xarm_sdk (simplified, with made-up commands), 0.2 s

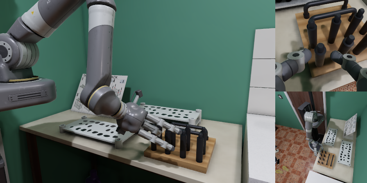R 411 -335 116, 79 -5 -61, -6 -100 0, 34, tips 0 -30 176, 30 125 157, 0 28 178, -30 125 157. Camera -94 -797 410, 67 71 -20, 72 -69 -2
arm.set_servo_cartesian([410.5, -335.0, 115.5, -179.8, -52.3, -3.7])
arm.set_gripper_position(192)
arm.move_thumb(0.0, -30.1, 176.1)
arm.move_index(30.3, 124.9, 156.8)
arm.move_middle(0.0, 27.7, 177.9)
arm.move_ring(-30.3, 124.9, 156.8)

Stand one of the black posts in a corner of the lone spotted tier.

arm.set_servo_cartesian([421.3, -335.6, 105.4, -180.0, -52.2, -3.6])
arm.set_gripper_position(103)
arm.move_thumb(0.0, -24.1, 174.1)
arm.move_index(30.3, 122.9, 158.8)
arm.move_middle(0.0, 19.6, 175.9)
arm.move_ring(-30.3, 122.9, 158.8)
